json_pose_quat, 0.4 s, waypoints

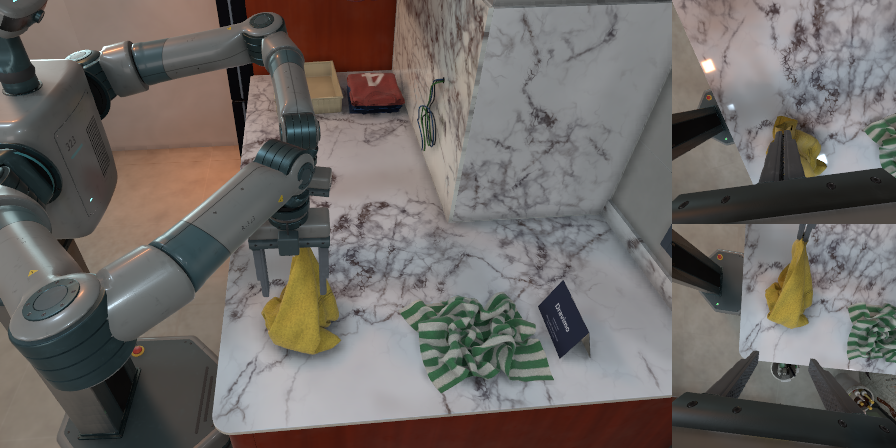R 560 -309 282, 0 0 -100, 100 0 0, 90. L 566 -42 181, -4 0 -100, 99 -16 -4, 3. Base. Camera 612 -910 959, 3 75 -66, 100 -5 -1
{"right": {"position": [0.560, -0.309, 0.282], "rotation": [0.001, -0.707, -0.707, 0.001], "gripper": 0.090}, "left": {"position": [0.566, -0.042, 0.181], "rotation": [0.013, -0.761, -0.649, 0.014], "gripper": 0.003}, "base": [0.000, 0.000, 0.000]}

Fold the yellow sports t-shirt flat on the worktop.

{"right": {"position": [0.561, -0.310, 0.322]}, "left": {"position": [0.566, -0.042, 0.220], "gripper": 0.000}}
